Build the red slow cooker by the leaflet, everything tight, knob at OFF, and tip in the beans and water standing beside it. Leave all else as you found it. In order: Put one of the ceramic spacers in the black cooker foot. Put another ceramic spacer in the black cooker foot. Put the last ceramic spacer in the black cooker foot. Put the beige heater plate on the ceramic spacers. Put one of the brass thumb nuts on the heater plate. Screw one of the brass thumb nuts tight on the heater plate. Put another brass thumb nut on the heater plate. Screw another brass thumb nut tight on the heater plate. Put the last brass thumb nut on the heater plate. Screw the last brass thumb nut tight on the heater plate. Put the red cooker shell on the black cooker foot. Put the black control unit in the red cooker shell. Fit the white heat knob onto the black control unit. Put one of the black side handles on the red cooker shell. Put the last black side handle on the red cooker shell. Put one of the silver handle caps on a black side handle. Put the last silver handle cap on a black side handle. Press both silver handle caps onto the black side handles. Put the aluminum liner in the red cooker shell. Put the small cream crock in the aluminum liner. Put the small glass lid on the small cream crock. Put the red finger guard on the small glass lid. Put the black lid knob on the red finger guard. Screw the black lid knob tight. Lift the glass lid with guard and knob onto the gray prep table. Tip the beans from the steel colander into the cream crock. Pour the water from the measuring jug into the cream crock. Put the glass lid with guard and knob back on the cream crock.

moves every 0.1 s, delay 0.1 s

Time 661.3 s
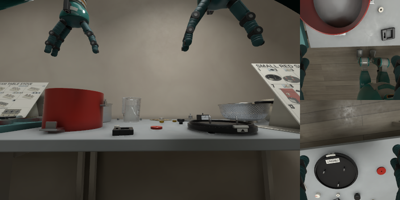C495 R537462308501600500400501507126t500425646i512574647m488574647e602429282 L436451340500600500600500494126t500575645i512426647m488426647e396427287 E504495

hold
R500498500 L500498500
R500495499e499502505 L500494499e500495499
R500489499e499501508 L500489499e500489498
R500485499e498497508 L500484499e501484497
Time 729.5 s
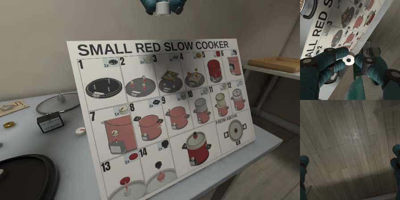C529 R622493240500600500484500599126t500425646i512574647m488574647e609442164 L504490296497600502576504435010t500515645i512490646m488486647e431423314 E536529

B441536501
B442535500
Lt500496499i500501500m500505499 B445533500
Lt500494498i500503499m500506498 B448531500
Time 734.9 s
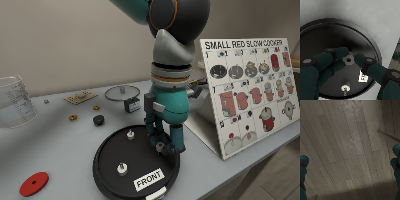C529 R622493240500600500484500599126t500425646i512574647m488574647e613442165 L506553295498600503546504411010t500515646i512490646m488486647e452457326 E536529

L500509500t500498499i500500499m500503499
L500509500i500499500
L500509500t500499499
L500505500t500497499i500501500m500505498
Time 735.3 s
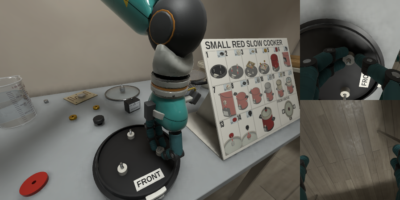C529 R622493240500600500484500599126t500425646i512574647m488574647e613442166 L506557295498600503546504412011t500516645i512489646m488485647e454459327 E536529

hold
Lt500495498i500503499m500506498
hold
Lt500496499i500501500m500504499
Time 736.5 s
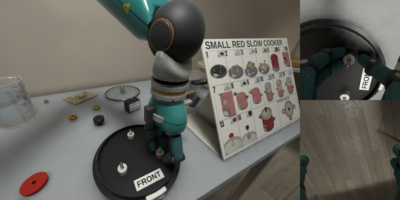C529 R622493240500600500484500599126t500425646i512574647m488574647e613442165 L506559295498600503546504411021t500521645i512484646m488481647e454460327 E536529

Lm500499500
hold
hold
L500491500
L499480500
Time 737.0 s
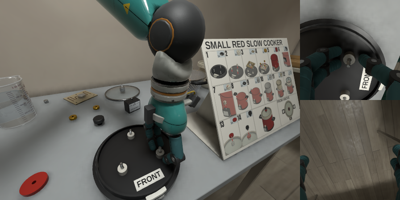C529 R622493240500600500484500599126t500425646i512574647m488574647e613442165 L506559295498600503546504411026t500522645i512479647m488479646e454460327 E536529

L498469501
L494464505500499500500t500504500i500496500m500496500
L484472515500491500500t500509500i500491500m500491500
L473485526499481500500e458486499
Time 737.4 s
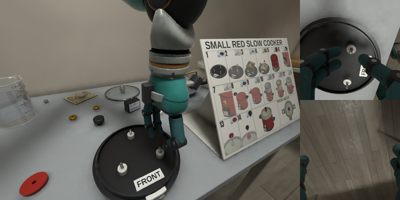C529 R622493240500600500484500599126t500425646i512574647m488574647e613442165 L505547296498600504547504412027t500523645i512479647m488478646e449452326 E536529

L464496534499476499500e450492497
L460501539500474499500e446496494
L458503540500473499500t500501500e447499491
L458503540500473499500e451499488
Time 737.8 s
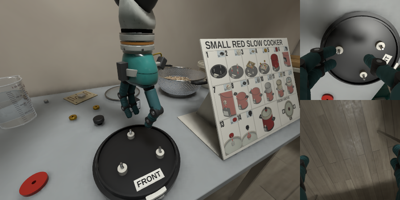C529 R622493240500600500484500599126t500425646i512574647m488574647e613442165 L488543312499600502576503435043t500531645i512470647m488470646e423448324 E536529

L457504540500473500500e456500486
L458503540500473500500e462500485
L459503540500473499500e468499485
L458505540500473499500
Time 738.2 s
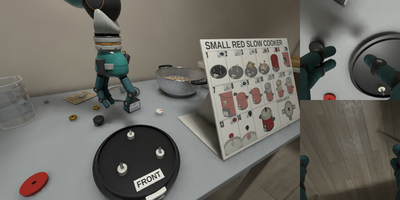C529 R622492240500600500484500599126t500425646i512574647m488574647e612442165 L472544327499600502594502465044t500531646i512470647m488470646e409448319 E536529

L458503541500473500500
L458503541500473500500
L459503540500474500500
L458503541500474500500
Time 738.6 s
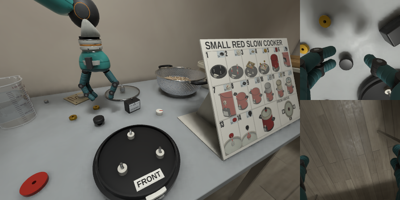C529 R622493240500600500484500599126t500425646i512574647m488574647e613442165 L453546344499600501600501505044t500531646i512470647m488470646e398448313 E536529

L458503541500473500500
L458503540500473500500
L458503541500473500500e503504503
L459503540500474500500e507506506
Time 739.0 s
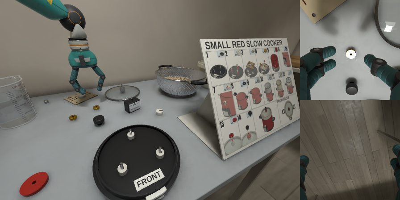C529 R622493240500600500484500599126t500425646i512574647m488574647e613442165 L435547362500600500590500544044t500531646i512470647m488470646e395450312 E536529

L463503536501477500500e508509508
L468504530501480500500e509509508
L479508520500487500500e509511508
L489510512500493501500
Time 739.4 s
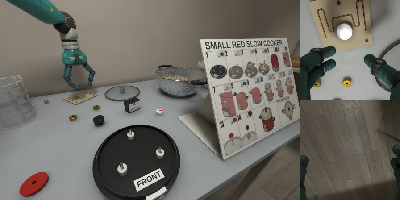C529 R622493240500600500484500599126t500425646i512574647m488574647e613442166 L419549377500600500569500572044t500531646i512470647m488470646e399453315 E536529

L496508505
L499503502501499500500
hold
L500500499
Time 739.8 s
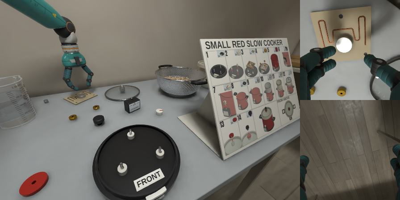C529 R622493240500600500484500599126t500425646i512574647m488574647e613442165 L416552380500600500565500576044t500531646i512470647m488470646e401456317 E536529

L500501499
L496507499
L492513499
L492518499500501500500
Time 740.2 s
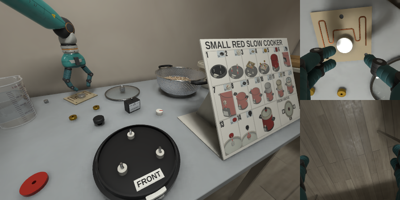C529 R622493240500600500484500599126t500425646i512574647m488574647e613442165 L415553379500600500564500576044t500531646i512470647m488470646e400457317 E536529

L494520499
L497518500
L500515500
L500509500
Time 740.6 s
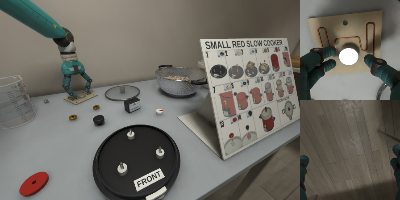C529 R622493240500600500484500599126t500425646i512574647m488574647e613442165 L412561379500600500565500576044t500531646i512470647m488470646e402462318 E536529

L501504500
hold
hold
hold
L501501499t500496500i500504500m500504500
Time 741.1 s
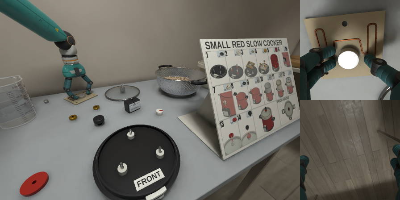C529 R622493240500600500484500599126t500425646i512574647m488574647e613442166 L412562379500600500565500576044t500531646i512470646m488470646e402462318 E536529

Lt500488500i500512500m500512500
Lt500488500
Lt500497500i500502500m500502500
Lt500494497i500503498m500505498
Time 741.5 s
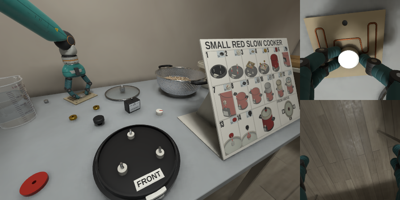C529 R622493240500600500484500599126t500425646i512574647m488574647e613442166 L413562379500600500565500576027t500522646i512478647m488477647e402462318 E536529

Lt500488495i500507497m500510496
Lt500486494i500510497m500512496
Lt500486495i500510498m500513497
Lt500486495
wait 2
L501492500
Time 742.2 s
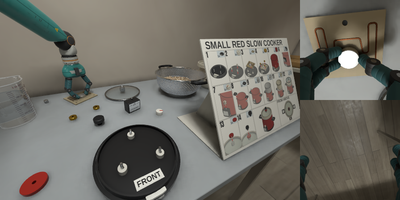C529 R622493240500600500484500599126t500425646i512574647m488574647e613442166 L413563379500600500565500576025t500521645i512480646m488478646e402462318 E536529

L502483499
L505473496501501500500
L511468491500503500500
L521469484500505500500
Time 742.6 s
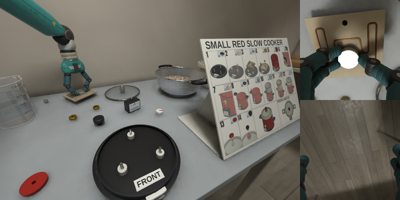C529 R622493240500600500484500599126t500425646i512574647m488574647e613442165 L414555378500600500566500575025t500521645i512480646m488478647e398456315 E536529

L529473477500507500500
L534476473500508500500
L535477472499508500500
L535477472499508500500
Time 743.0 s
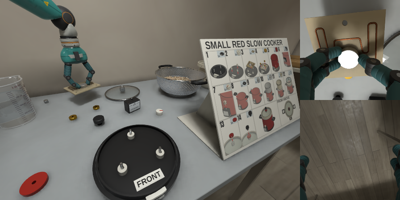C529 R622493240500600500484500599126t500425646i512574647m488574647e613442165 L425544369500600501573500569025t500521645i512480646m488478647e394450311 E536529

L535477472499509500500e498489496
L535477472500509500500e500489498
L535478472500508500500
L535480471499508500500
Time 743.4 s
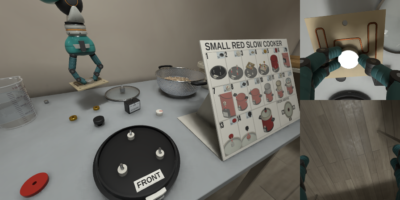C529 R622493240500600500484500599126t500425646i512574647m488574647e612442165 L442534356500600501581499558025t500521645i512480646m488478647e393446309 E536529

L536478472499509500500
L535477472499509500500
L535477472500508500500
L535478472500508500500
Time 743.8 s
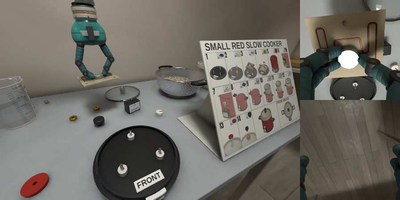C529 R622494240500600500484500599126t500425646i512574647m488574647e612442165 L458525344500600500588500547025t500521645i512480646m488478647e396443310 E536529

L535478472499508500500e518490509
L535477473499508500500
L535477473500508501500
L535476473500509500500
